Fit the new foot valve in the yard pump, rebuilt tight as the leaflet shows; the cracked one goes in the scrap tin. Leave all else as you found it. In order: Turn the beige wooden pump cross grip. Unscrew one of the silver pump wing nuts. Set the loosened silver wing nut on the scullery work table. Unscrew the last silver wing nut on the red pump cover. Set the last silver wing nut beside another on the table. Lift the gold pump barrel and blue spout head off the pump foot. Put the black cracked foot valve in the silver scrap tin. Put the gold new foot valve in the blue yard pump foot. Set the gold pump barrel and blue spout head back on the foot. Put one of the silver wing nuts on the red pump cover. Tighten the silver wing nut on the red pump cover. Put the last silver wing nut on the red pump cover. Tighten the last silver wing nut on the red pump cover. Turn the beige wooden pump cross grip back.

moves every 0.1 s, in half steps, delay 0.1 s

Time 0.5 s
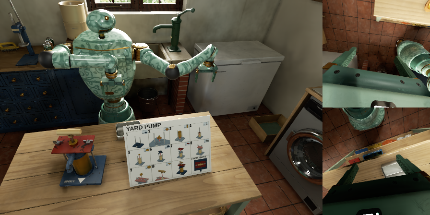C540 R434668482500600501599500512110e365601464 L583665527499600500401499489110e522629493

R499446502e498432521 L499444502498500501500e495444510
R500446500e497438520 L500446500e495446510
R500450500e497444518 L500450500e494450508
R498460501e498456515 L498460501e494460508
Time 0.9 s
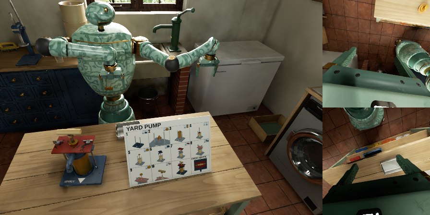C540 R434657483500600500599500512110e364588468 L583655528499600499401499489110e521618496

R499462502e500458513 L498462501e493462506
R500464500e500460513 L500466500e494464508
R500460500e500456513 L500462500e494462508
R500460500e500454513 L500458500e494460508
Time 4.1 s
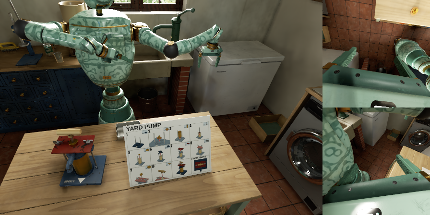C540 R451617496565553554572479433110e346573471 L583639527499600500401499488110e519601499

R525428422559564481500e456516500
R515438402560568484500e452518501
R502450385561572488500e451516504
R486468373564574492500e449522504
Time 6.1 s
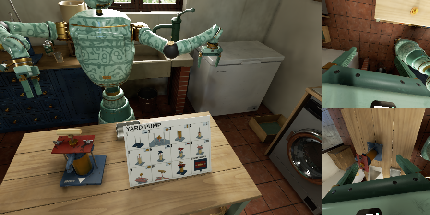C540 R356628419517592465480538590110e296579490 L583639527499600500401499488110e519601499

R382472537533554505500e476494526
R393470540530550504500e477494528
R402470541528544502500e480492525
R412474540524538503500e483494522
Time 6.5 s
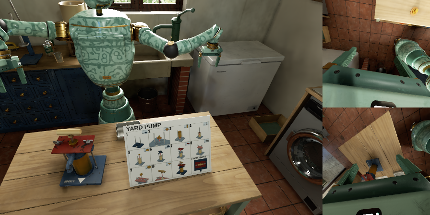C540 R334623426505598482513518598110e291578496 L583639527499600500401499488110e519601499

R423474537520532505500e485498519
R434476536518528503500e486502517
R443478531515524502500e488500516
R450482529513520500500e489502514
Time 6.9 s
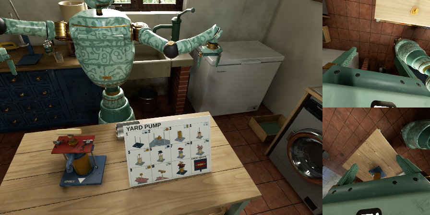C540 R320618434501600493533506594110e288578501 L583639527499600500401499488110e519601499

R459484524511516501500
R468488518509512502500
R477490513505508503500
R484494509502506501500
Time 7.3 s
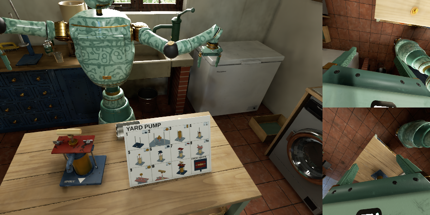C540 R313615437500600499541501591110e286578503 L583639527500600500401500488110e519601499

R492496507
hold
hold
hold
B501501502
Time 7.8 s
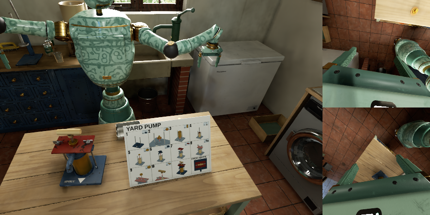C540 R312615438500600499543500590110e286578504 L583639527500600500401500488110e519601499

B503504511
B507508525
B512514540
R506498498 B516519553
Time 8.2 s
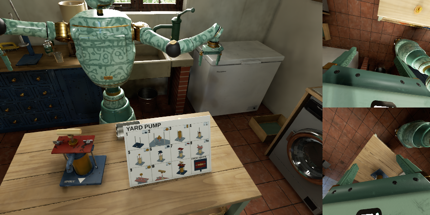C540 R323615430500600499537500593110e293578493 L588638537500600500402500482110e526601504

B518523563
B520525571
B521526575
B522527576
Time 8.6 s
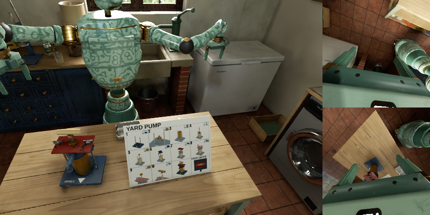C540 R363615410500600500518500598110e321578466 L602639566500600500407500463110e547601522

B521526573
B519524566
B517521558
B514516546
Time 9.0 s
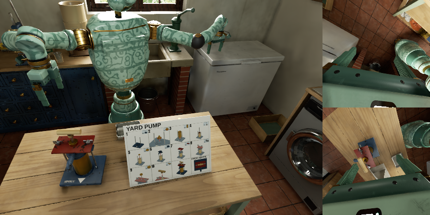C540 R406615398500600500498500600110e353578445 L609639597499600500416499446110e564601544

B509511532
B505506516
hold
hold
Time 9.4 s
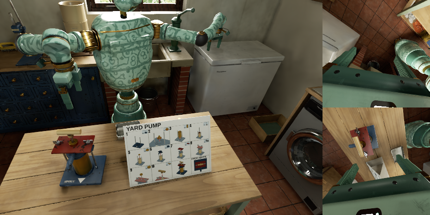C540 R419615396500600500492500600110e363578439 L610639607500600499419499441110e568601551

hold
hold
hold
hold
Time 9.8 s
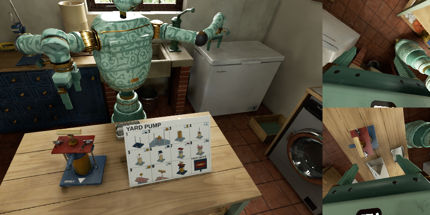C540 R418615396500600500492500600110e363578440 L610639607500600500419499441110e568601551

hold
R493520462500500500460
R489542426500500500460
R486556417500500500462
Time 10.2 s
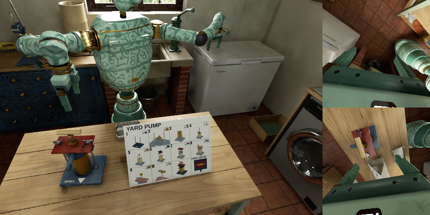C540 R417619389500600500492500600074e366580438 L610639607500600500419499441110e568601551

R488556431
R491550457
R495540476
R499522490
